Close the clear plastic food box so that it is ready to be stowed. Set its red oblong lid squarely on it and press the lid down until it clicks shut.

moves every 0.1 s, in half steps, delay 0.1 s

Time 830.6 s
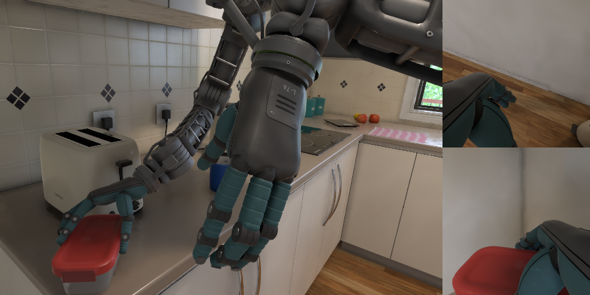C517 R449582364491577437402481492093t522497624i524605624m505604625r489606620e499527483 L500533315457585529491464593096t515512623i521394624m504394625r487393622e607504308

R502496501t496524501i498487503m499493501r499494502
R499494497t499508501i499496501m500497500r500498501
R497498497t501499500i500501499m501501500r501501500
R499496497t501497500i501504498m501503499r501504500
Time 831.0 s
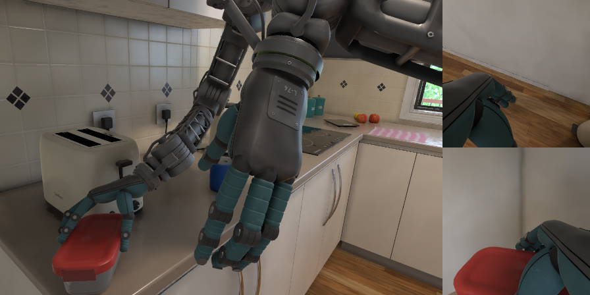C517 R449581364491578438402483493094t521496624i523606624m504605625r489606621e498527482 L501533315457586529491464593096t515512623i521394624m504394625r487393622e606504308

R500480500t501496500i501505497m501505498r500505499
R498460499t498485495i499512493m500512494r499510495
R496440499t495485494i498507496m500507496r499506496e477484514
R499426497t495490495i498502499m499503498r499503498e471480514
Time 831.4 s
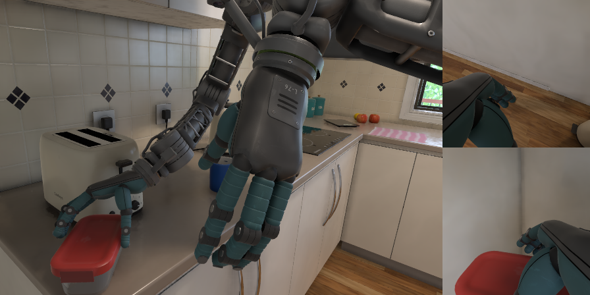C517 R449576364491578438402483493096t521485622i523614619m505614621r489615617e496525484 L501533315457585529491464593096t515512623i521394624m504394625r487393622e606504308

R499410497t498496498r499499500e467478513
R497402497t500499499i499498501e467478511
R496406499t500500499e468480507
R498420499t498501500e474484504
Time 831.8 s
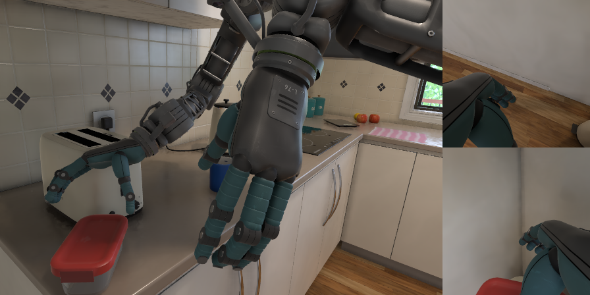C517 R449557364491578438402483493096t517479619i521614619m504615620r488615617e489521486 L501533315457585529491464593096t515512623i521394624m504394625r487393622e607504308

R500454500e485492502
R501484498e494498500
hold
hold
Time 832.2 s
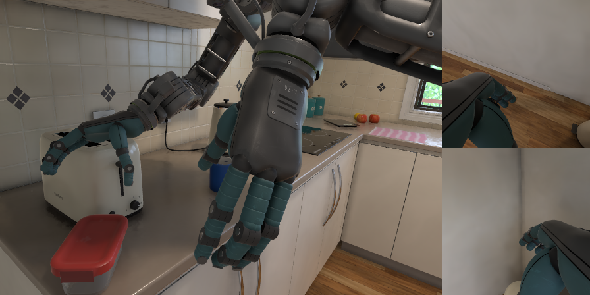C517 R449548364491578438402484493096t515480619i521614619m504615620r488615617e487520487 L501533315457586529491464593096t515512623i521394624m504394625r487393622e606504308

hold
hold
R498500499
hold
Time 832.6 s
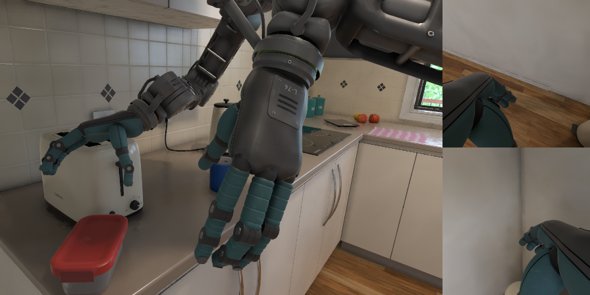C517 R449548364491578438402484493096t515480619i521614619m504615620r488615617e487520486 L501533315457585529491464593096t515512623i521394624m504394625r487393622e606504308

R498500499
hold
hold
hold
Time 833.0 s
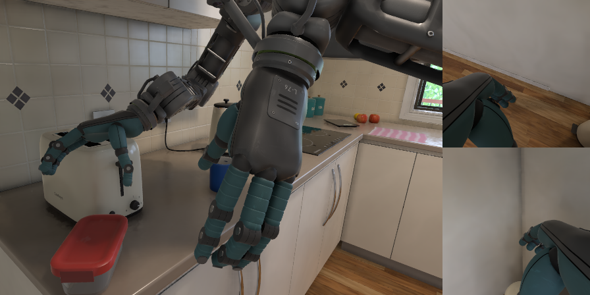C517 R448548364491578438402484493096t515480619i521614619m504615620r488615617e487520486 L501533315457585529491464593096t515512623i521394624m504394625r487393622e606504308

done
